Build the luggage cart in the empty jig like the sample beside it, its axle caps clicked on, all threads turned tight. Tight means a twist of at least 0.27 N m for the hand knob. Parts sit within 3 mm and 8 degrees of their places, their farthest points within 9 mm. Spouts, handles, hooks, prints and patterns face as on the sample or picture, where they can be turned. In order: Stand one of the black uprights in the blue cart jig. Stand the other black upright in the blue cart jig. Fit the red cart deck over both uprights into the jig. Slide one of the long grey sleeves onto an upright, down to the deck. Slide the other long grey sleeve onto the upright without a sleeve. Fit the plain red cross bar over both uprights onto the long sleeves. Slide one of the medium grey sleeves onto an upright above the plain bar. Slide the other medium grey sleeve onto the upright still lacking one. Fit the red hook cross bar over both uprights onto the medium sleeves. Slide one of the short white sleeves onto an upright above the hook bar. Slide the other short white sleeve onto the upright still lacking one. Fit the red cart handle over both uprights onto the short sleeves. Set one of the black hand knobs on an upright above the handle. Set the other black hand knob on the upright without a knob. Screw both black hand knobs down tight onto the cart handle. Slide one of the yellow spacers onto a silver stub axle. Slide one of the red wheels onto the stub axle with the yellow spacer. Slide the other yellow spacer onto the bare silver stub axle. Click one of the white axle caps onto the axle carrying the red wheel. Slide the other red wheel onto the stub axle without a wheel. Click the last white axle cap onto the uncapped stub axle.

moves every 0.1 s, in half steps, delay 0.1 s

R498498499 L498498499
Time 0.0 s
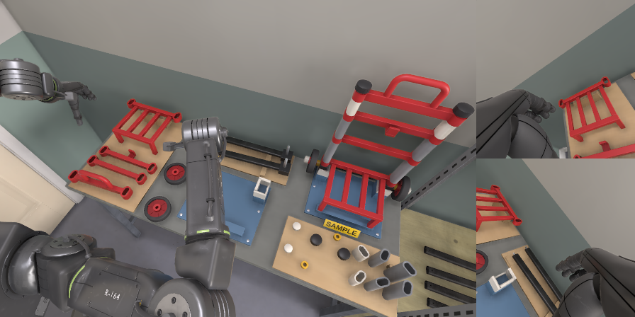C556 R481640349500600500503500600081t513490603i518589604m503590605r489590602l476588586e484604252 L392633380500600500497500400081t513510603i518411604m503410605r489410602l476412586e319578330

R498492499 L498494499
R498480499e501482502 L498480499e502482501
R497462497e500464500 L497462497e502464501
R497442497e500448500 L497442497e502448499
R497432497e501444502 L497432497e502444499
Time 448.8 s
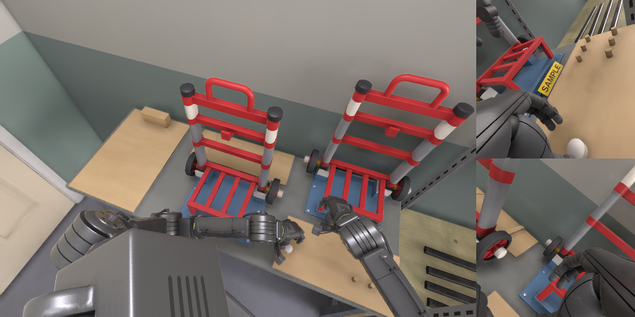C556 R561676317490599510523492597041t513512605i520566606m505566605r492533556l482533550e590646221 L542708306506599487411500454039t512487605i520435605m506435605r492466556l482468550e446687312

hold
hold
hold
L499510498
L499524498
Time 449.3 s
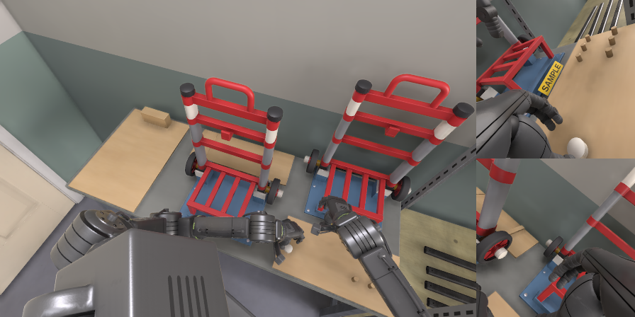C556 R561676317490599510523492597041t513512605i520566606m505566605r492533556l482533550e589646221 L542709306506599487411500454039t512487605i520435605m506435605r492466556l482468550e446687312

L499538498
L499544496
L499542496
L499534496
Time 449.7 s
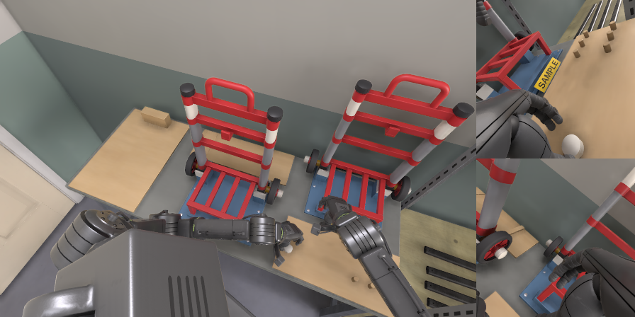C556 R561676317490599510523492597041t513512605i520566606m505566605r492533556l482533550e589646221 L542714306506599487411500454039t512487605i520435605m506435605r492466556l482468550e445688311

L499520496
L499508498
hold
hold
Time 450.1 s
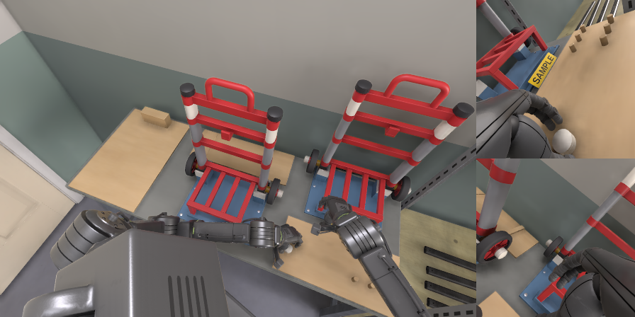C556 R561676317490599510523492597041t513512605i520566606m505566605r492533556l482533550e589646221 L542718306506599487411500454039t512487605i520435605m506435605r492466556l482468550e444688309

hold
L498500499t500495500i500504500m500505500
L498502499
L498504499t500495500i500504500m500505500
Lt500495500i500504500m500505500
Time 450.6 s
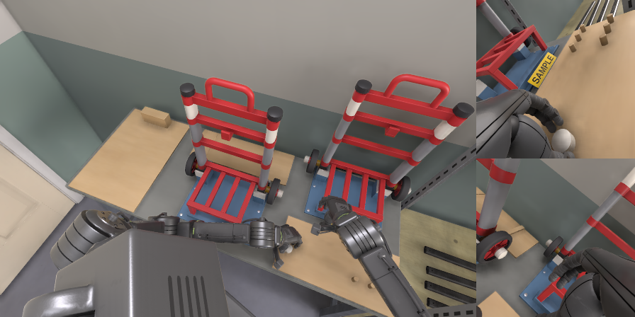C556 R561676317490599510523492597041t513512605i520566606m505566605r492533556l482533550e589646221 L542718306506599487411500454030t513482605i520439605m506440605r492466556l482468550e444688309

Lt500495500i500504500m500505500
Lt500495500i500504500m500505500
Lt500500499i500504501m500501500
Li500504500
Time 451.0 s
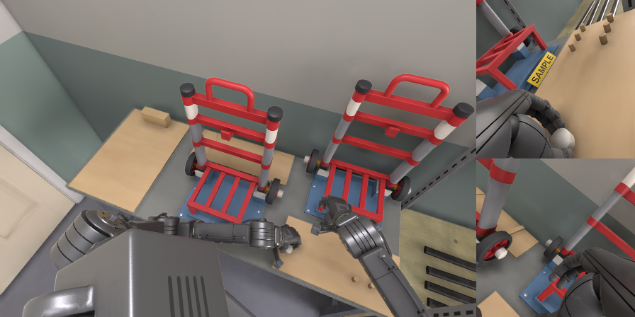C556 R561676317490599510523492597041t513512605i520566606m505566605r492533556l482533550e589646221 L542719306506599487411500454024t513479605i520443605m506443606r492466556l482468550e444688309

Li500505500
Lt500498500i499502499m500502499
Lt501490499i499504499m499505499r500500499l500500499
Lt501486497i499505498m499506498r500500497l501500498
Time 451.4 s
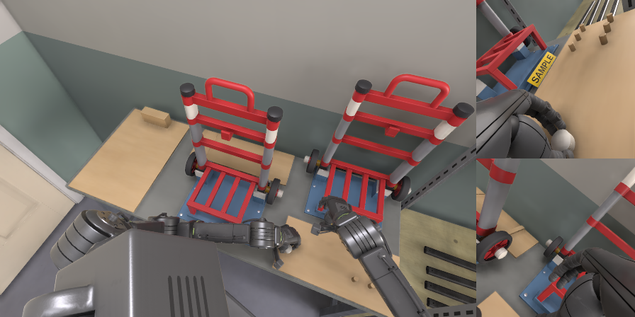C556 R561676317490599510523492597041t513512605i520566606m505566605r492533556l482533550e589646221 L542719306506599487411500454023t513480604i520446605m505444605r492466556l482468550e444688309

Lt501486497
Lt501485496i499507498m500507497l501500498
L500490500r500500498l501500498
L498478501r500500498
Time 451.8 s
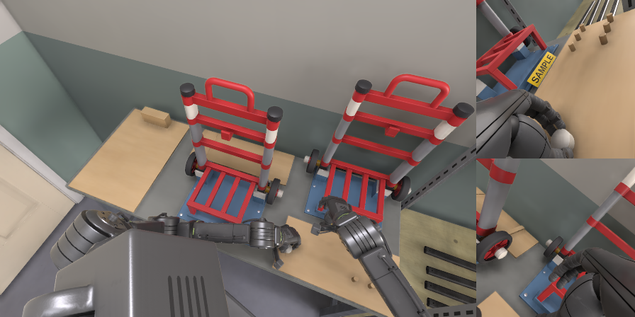C556 R561676317490599510523492597041t513512605i520566606m505566605r492533556l482533550e589646221 L542719306506599487411500454021t513479604i520446605m505445605r492466553l483468547e444688309

L494462502499500498500r500500498l500500498
L489448505497500497500
L472436518492496492500r500500498l500500498
L448430537482492486500
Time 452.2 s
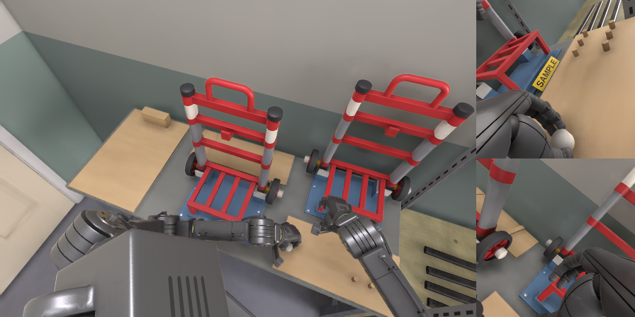C556 R561676317490599510523492597041t513512605i520566606m505566605r492533556l482533550e589646221 L541713306507599487411500454021t513479604i520446605m505445605r492466551l483467546e444688310

L421428554474486480500t501485496i499507498r500500498l500499498
L402428567467484476500t501483495i499508498m500508497r500499498
L391430572464482472500t501481494i498509497m500509496
L387434573463480470500t501480494i498510497m500510496l500499499
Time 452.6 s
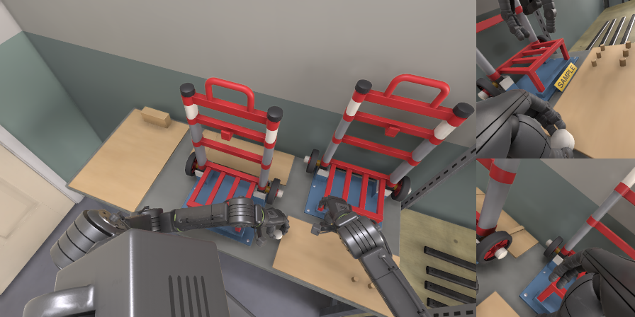C556 R561676317490599510523492597041t513512605i520566606m505566605r492533556l482533550e589646221 L528700316521593472416503446020t513479604i520446605m505445605r492465548l482467544e427686315

L382442570463480470500r499499499
L377448568463478470500m499510496
L372454563461478471500
L368460557463478470500
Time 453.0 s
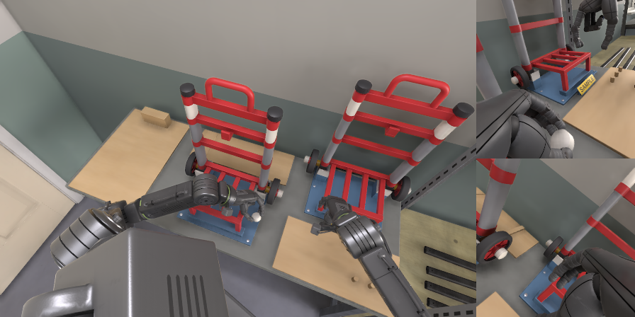C556 R561676317490599510523492597041t513512605i520566606m505566605r492533556l482533550e589646221 L509691326540581457423504436020t512479604i520447605m505445605r491464547l482466543e403678315

L363468553463478468500
R499498498 L359476545465478468500
L356484542465476468500e373400428
L354490541467474469500e407440392
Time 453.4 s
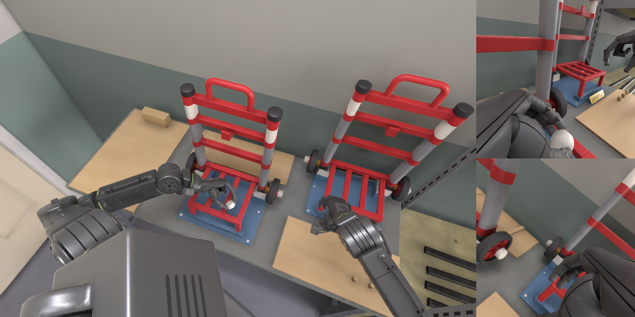C556 R561676317490599510523492597041t513512605i520566606m505566605r492533556l482533550e590646221 L488686333558563448432503427020t512479604i520447605m505445605r491464547l482466543e378661309

L354500543467474469500
L356508548465474470500
L362516559465474470500
L372524571463474470500
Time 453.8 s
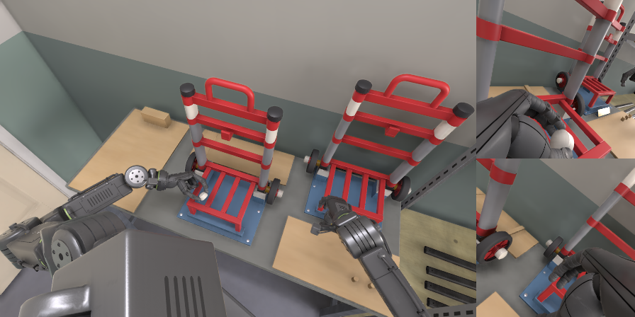C556 R561676317490599510523492597041t513512605i520566606m505566605r492533556l482533550e590646221 L466686341574542448443499418020t512479604i520447605m505445605r491464547l482466543e372661289

L386534584463474470500
L397544597461476471500
L410550606460476473500e534534543
L421556616460476475500e539530568
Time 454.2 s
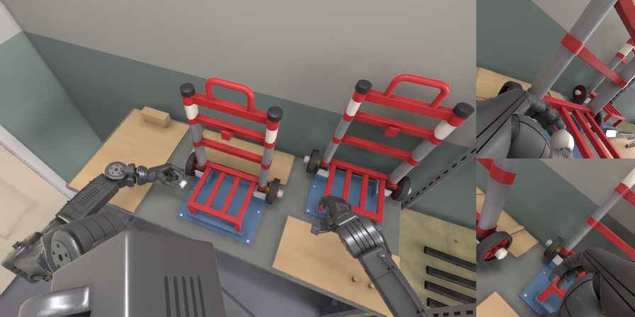C556 R561676317490599510523492597041t513512605i520566606m505566605r492533556l482533550e590646221 L449691356586519452453489412020t512479604i520447605m505445605r491464547l482466543e377667288

L435560621461478477500
L446564624461478479500
L460562616464480481500
L478556603466480482500
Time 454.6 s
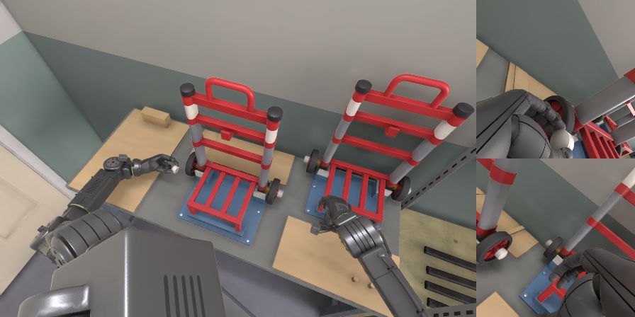C556 R561676317490599510523492597041t513512605i520566606m505566605r492533556l482533550e589646221 L440700376592498460461476411020t512479604i520447605m505445605r491464547l482466543e385672302

L503546576472484487500
L530534544479486491500
L545522515486492495500
L545510497
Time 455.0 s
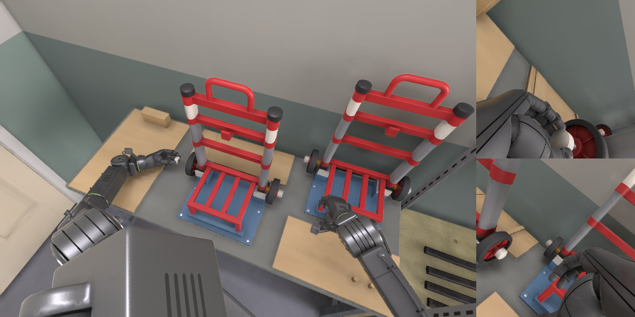C556 R561676318490599510523492597041t513512605i520566606m505566605r492533556l482533550e590646221 L442706386594486468465467412020t512479604i520447605m505445605r491464547l482466543e394675311

L533502491t501486496i499506498m500507497r500499499l500499500
L519500493
hold
hold
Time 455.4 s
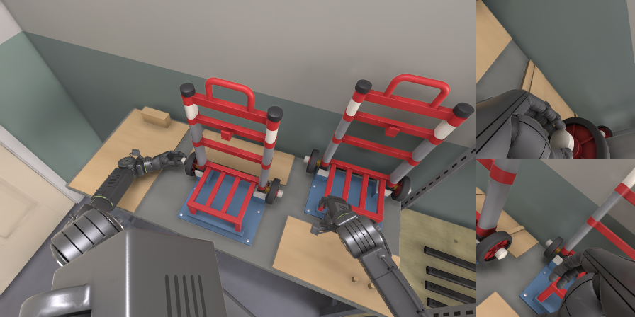C556 R561676317490599510523492597041t513512605i520566606m505566605r492533556l482533550e590646221 L447706385594486469466466413021t512479604i520446605m505445605r491464547l482465543e395676309

hold
hold
hold
L501498496
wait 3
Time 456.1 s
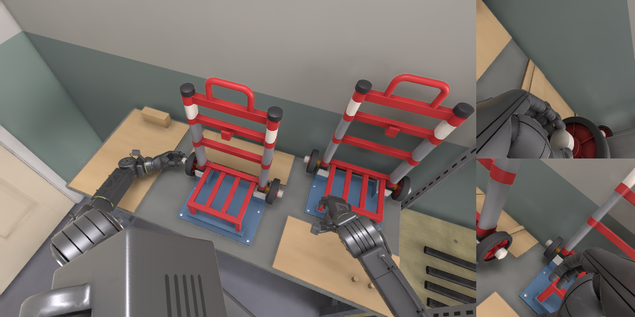C556 R561676317490599510523492597041t513512605i520566606m505566605r492533556l482533550e590646221 L447706385594486469466466412021t512479604i520446605m505445605r491464547l482465543e395676309

L501498498500498500500
L504496499501498502500t500487497i499505499m500506498
L507496496t500488497
L509496496t500489497
L513498493i500505499
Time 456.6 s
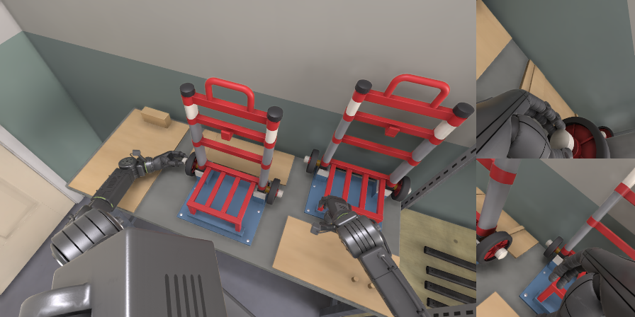C556 R561676317490599510523492597041t513512605i520566606m505566605r492533556l482533550e590646221 L448706385594487470467466412021t512479604i520446605m505444605r491464547l482465543e394676308

L516498492m500506498
L518498491
L516498492
L511498495t501490498
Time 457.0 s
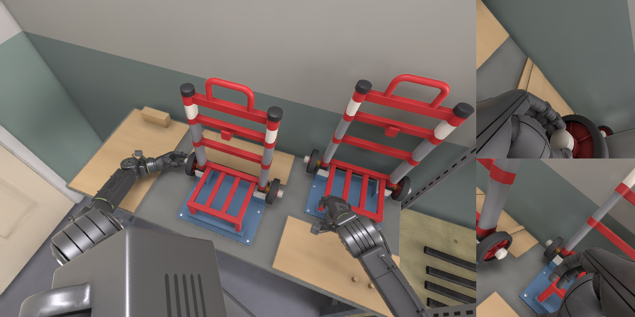C556 R561676317490599510523492597041t513512605i520566606m505566605r492533556l482533550e590646221 L450706384594487470467466412021t512479604i520446606m505444605r491464547l482465543e394677307

hold
Lt501488497i499506498m500507497
Lt501486496
Lt502485496m500507497
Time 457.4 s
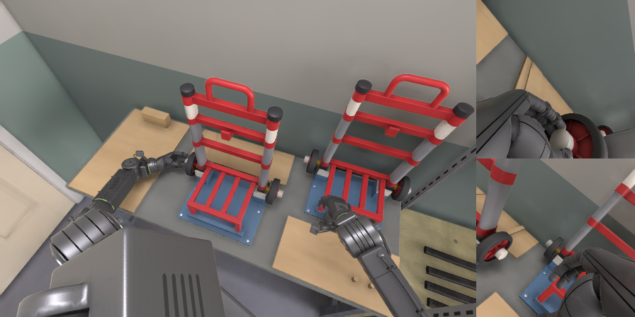C556 R561676318490599510523492597041t513512605i520566606m505566605r492533556l482533550e589646221 L450706384594487470467466412021t512479604i520447605m505445605r491464547l482465543e394677307

Lm500507498
L505500497t501493498i499503499m500504499
L503502497500502500500t499500500i500501500m500501500
L503502497501502502500t500501500i500499500m500499500
L502500499502498506500t500501500i500498500m500498500
L499498498503490512500t500501500
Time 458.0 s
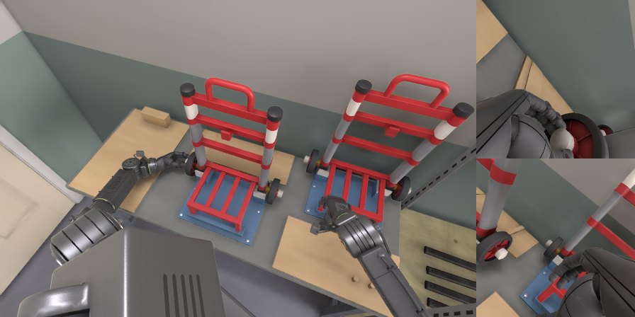C556 R561676317490599510523492597041t513512605i520566606m505566605r492533556l482533550e589646221 L451706384594487469466465412024t512481604i521445605m506444605r491464547l482465543e395677308

L498496499507480517500e467492467
L495496495508474521500
L495494495508470523500
L494494493507468525500
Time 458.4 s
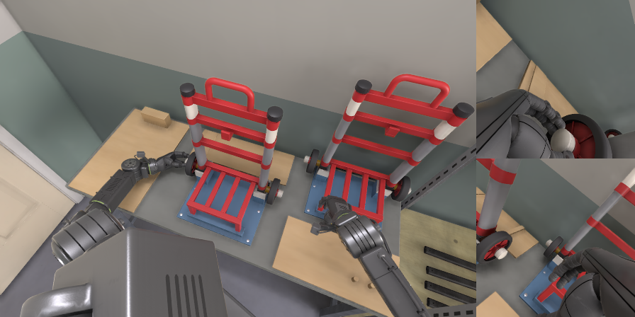C556 R561676317490599510523492597041t513512605i520566606m505566605r492533556l482533550e590646221 L451707384598497479479465409026t512482604i520444605m506442605r491464547l482465543e389676302

L494494493506466523500
L494494493506470521500
L496494493505474517500
L496492491
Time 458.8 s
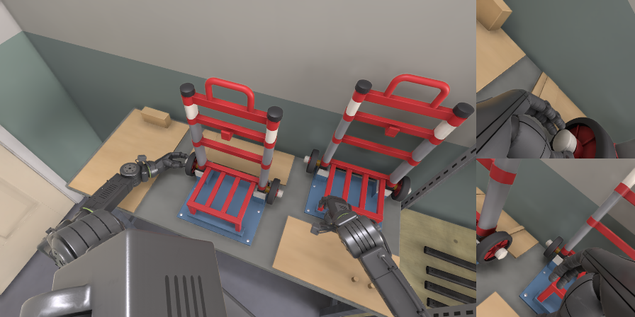C556 R561676317490599510523492597041t513512605i520566606m505566605r492533556l482533550e590646221 L450706384599510496500467406026t512482604i520444605m506442605r491464547l482465543e383673295

L493492487501496504500
L488492485499508498500t500499500i500497500m500499500r500501502l500501502
L487492483498518492500t500498500r500501503l500501503
L489492482497522490500r500502506l501502505
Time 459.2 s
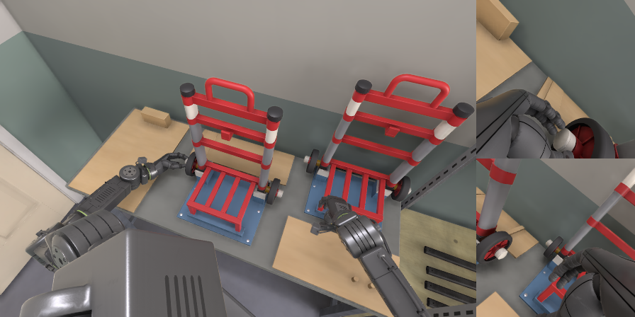C556 R561676317490599510523492597041t513512605i520566606m505566605r492533556l482533550e590646221 L448706382599513498503468405027t512482604i520443605m506442605r491464548l482465544e381671294

L494492485497522490500t500499500r500500504l500501503
L498494486498518494500r500500503l500500502
Lr500500502l500500501
Ll501500501
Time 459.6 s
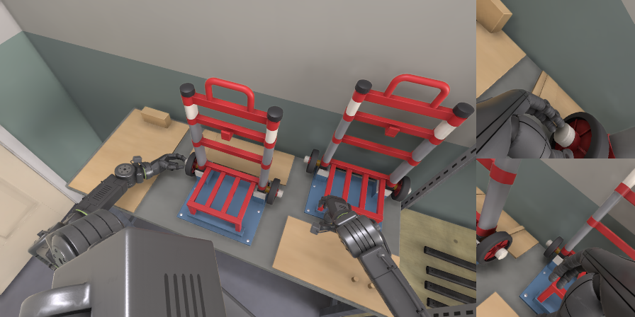C556 R561676318490599510523493597041t513512605i520566606m505566605r492533556l482533550e590646221 L447705380599509488492466406029t512480604i520441605m506437606r491465553l481467547e382672294

Li499502500m499507499
Lm499508499r500501501l500500501
Lm499509499
Lm500510498
L511498493499506498500i500502499m500511497
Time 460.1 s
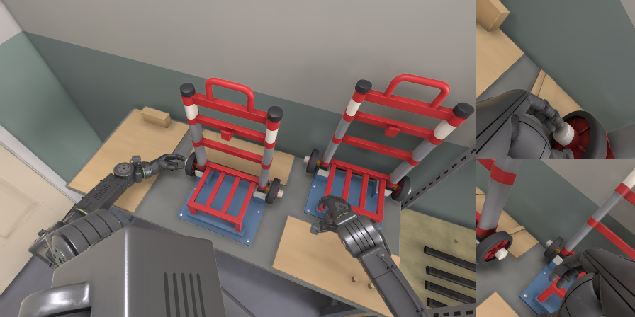C556 R561676318490599510523492597041t513512605i520566606m505566605r492533556l482533550e590646221 L447705380599508487490466406030t512480604i520440606m505436606r492466555l482467549e382672295

L516498492499510496500i500502499m500512497l501500500
L522498490499514496500m500513497
L527498487498516494500m500513497
L533496483499516496500m500514497
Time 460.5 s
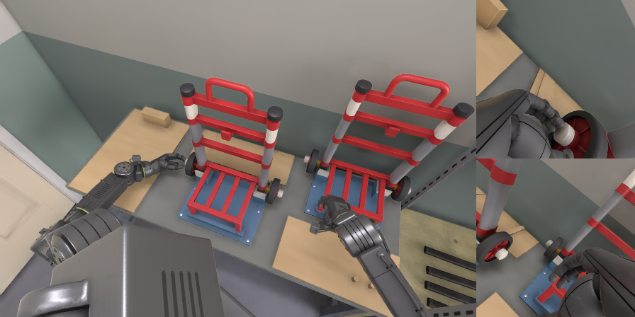C556 R560676318490599510523493597041t513512605i520566606m505566605r492533556l482533550e590646221 L447705380598507483487466407029t512480604i520441605m505437605r492466555l482467549e383672297

L537496482499514496500
L540494479499512496500i500501501m499515497
L541494477m499516497
L505494495501500502500t500502500i500498501m499514497 B500500500
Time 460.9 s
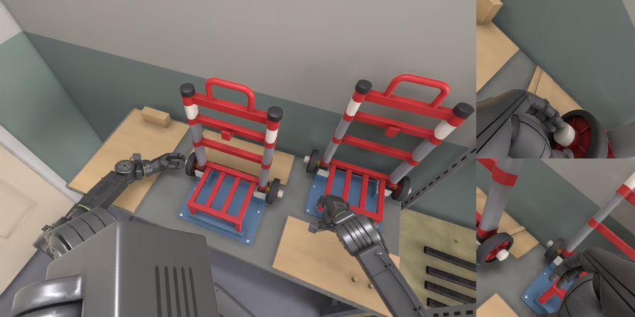C556 R560676318490599510523493597041t513512605i520566606m505566605r492533556l482533550e590646221 L447705381598505480483466408028t512480604i520442604m505438605r492466555l482467549e384673298

hold
Li500497501m500514497
hold
hold
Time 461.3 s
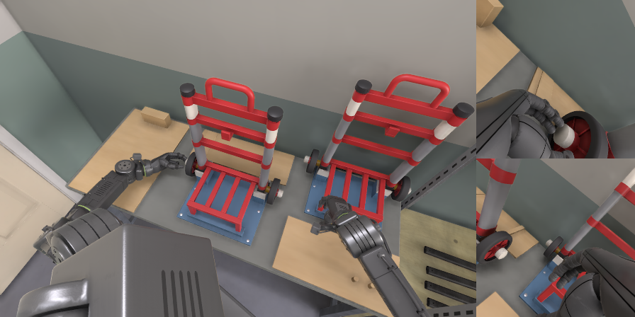C556 R561676317490599510523493597041t513512605i520566606m505566605r492533556l482533550e590646221 L447705381598507482485466407030t512482604i520439605m504439605r492466555l482467549e384672298

L506496492
L506496492m500512498
L505498495
L503498497
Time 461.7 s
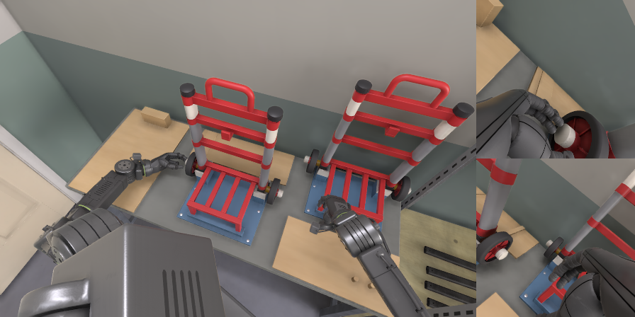C556 R560676318490599510523493597041t513512605i520566606m505566605r492533556l482533550e590646221 L447705381598507481484466407031t512482604i520439605m505439606r492466555l482467549e384672298

L503500497t500501500m500511497
L502500499499508496500t500504500i500497500m501507497l500500501
L503502505498514494500m501505497
L505504511498518492500i500497500m500504497r500500501
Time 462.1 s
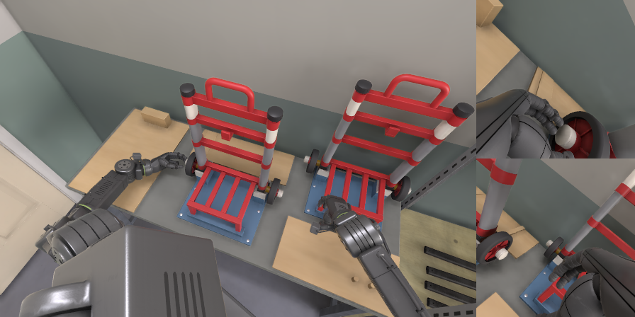C556 R561676318490599510523492597041t513512605i520566606m505566605r492533556l482533550e589646221 L447705381598506479482466408032t512484604i520437605m506442605r492466555l482467549e385673300

L508504514498516494500m500496500
L512504513499512496500m500492502
L514502507499510498500m500491502
L515500500499506498500
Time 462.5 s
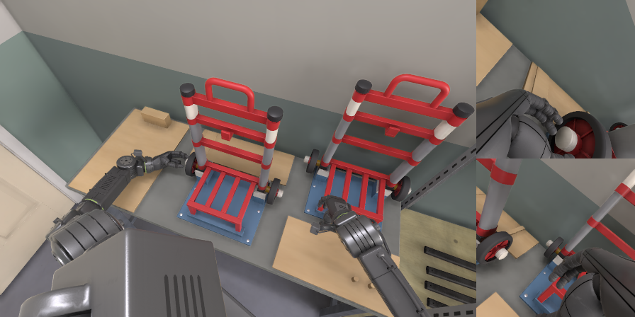C556 R561676318490599510523492597041t513512605i520566606m505566605r492533556l482533550e589646221 L448706383596502471473466410036t512486604i520435605m506439605r492466556l482467550e389674306

L514500496
L511498495
hold
hold
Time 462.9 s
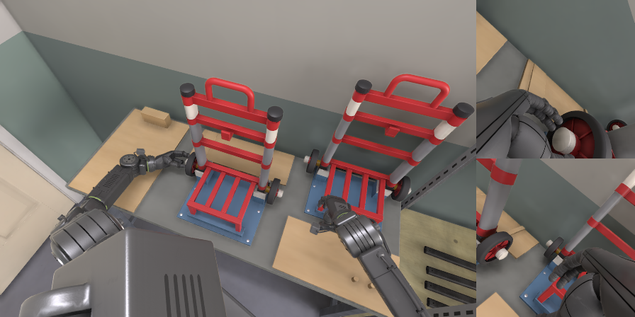C556 R560676318490599510523492597041t513512605i520566606m505566605r492533556l482533550e589646221 L450706383595502469471466411038t512486604i520435605m506435605r492466556l482467550e389674306

hold
Lt501498500i500501500m500501500
Lt501494500i500505500m500505500
L501498498501498502500
Li500505500m500505500
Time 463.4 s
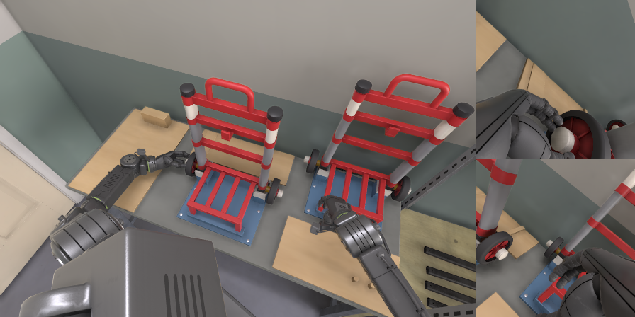C556 R561676318490599510523492597041t513512605i520566606m505566605r492533556l482533550e589646221 L451706383595502469471466411030t513482604i520439605m506439605r492466556l482467550e389674306

Lt500496500i500505500m500505500
L499498498i500506500m500505500
L498498499t500497500i500506500m500505500
L496498499i500502499m500501499
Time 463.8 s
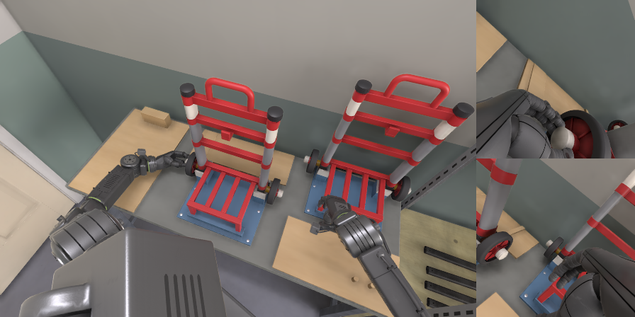C556 R561676318490599510523492597041t513512605i520566606m505566605r492533556l482533550e589646221 L451706383595503470472465410023t513479604i520444606m506444606r492466556l482467550e389674306

L494498500t500490497i499505498m499505498r500500498l500500499
L492498500t501482494i499508497m499508496l500500498
Lt502480493i498510497m499510496r500500497
Lt502480494i498511497m500511496l501500498
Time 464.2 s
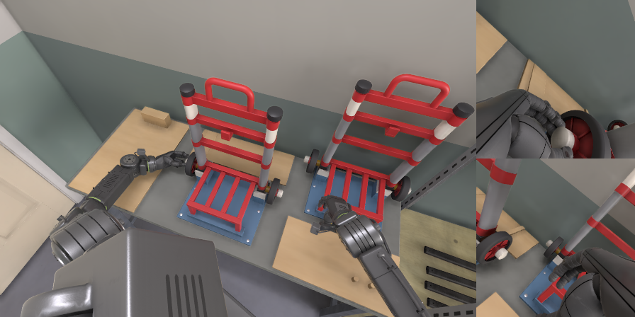C556 R561676317490599510523492597041t513512605i520566606m505566605r492533556l482533550e589646221 L450706383595502469472466410021t513477604i520444605m505444605r492466553l482467548e389674306

Lt501481494r500500498l501499498
Lr500500498
Lr500500498l500500498
hold
L494500500t501490497i499506498m500505498l500500499
L492500500t500501500i500501500m500501500r500500501l500500501
L490500501i500499500m500499500
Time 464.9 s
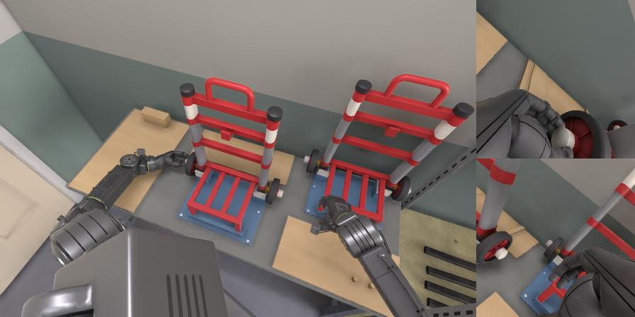C556 R561676318490599510523492597041t513512605i520566606m505566605r492533556l482533550e589646221 L450706383595502470472466410022t513478604i520444605m506444605r492467551l482466546e389674306

L490498503t500501500i500499500m500499500
Lt500501500i500498500m500498500
Lt500502500i500498500m500497500
L499498498t500508500i500492500m500492500r500500501l500500501
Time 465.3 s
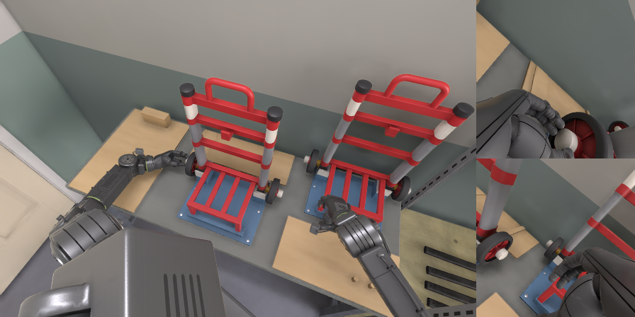C556 R560676318490599510523492597041t513512605i520566606m505566605r492533556l482533550e589646222 L449706384595502470472465410026t513480604i520441606m506441606r492467552l482466547e389674306

Lr500500502
Ll500500501
Lr500500502l500500501
L498498499i500499500m500498500l500500501
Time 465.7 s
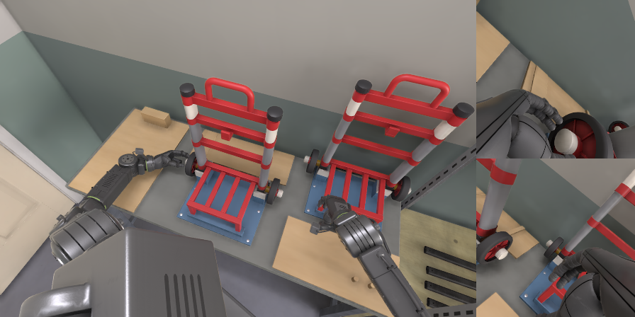C556 R560676318490599510523492597041t513512605i520566606m505566605r492533556l482533550e589646222 L449706384595502470472465410040t513487604i520434606m506435605r492467554l482466548e389674306

L488498503t499506500i500493500m500493500r500500502l500500501
L475498509t499512500i500488500m500488500
L453498517t500513500i500487500m500487500l501501502
L435496521
L426488517
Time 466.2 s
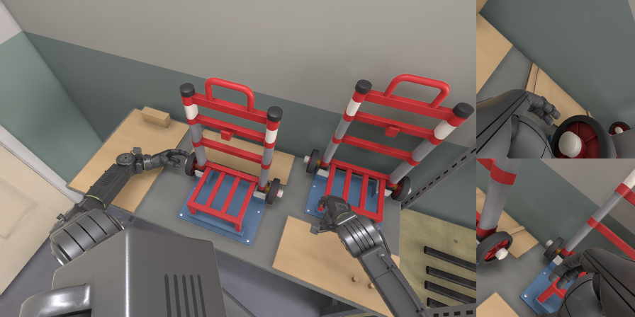C556 R561676318490599510523492597041t513512605i520566606m505566605r492533556l482533550e589646221 L444706385595502470472465410065t513499604i520422606m506422606r492467555l482467550e389673308

L426478511t500502500
L427464498e467468500
L429450488
L429446481
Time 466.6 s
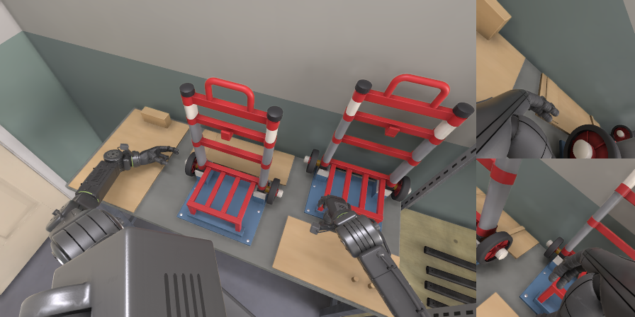C556 R560676318490599510523492597041t513512605i520566606m505566605r492533556l482533550e589646221 L432703387595503470473465410070t513502604i520420606m506419606r492467556l482467550e384668309

L435446480
L448458485
L463468487
L480482493
